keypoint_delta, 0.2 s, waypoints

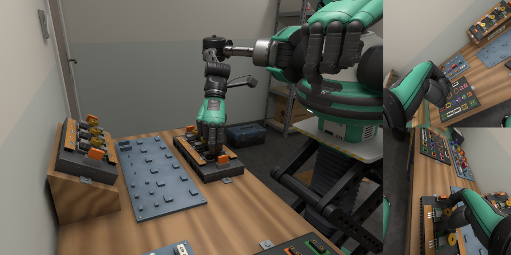R 70 319 638, 0 100 1, -19 2 -98, 14, tips 17 35 123, 23 60 124, 5 67 127, -10 41 57, -22 42 52. L 183 82 355, 0 100 0, 93 0 38, 0, tips 21 -44 81, 17 -48 125, 6 -43 74, -10 -40 66, -22 -38 60. Base. Camera 387, 0 38 93, 100 0 0

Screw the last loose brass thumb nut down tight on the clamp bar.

R496500501496500487500500514t505528487i498489496m501475488r500501499l500500499 L498500500501501501501501501t500500500i500500500m500500500r500500500l500500500 B500500500
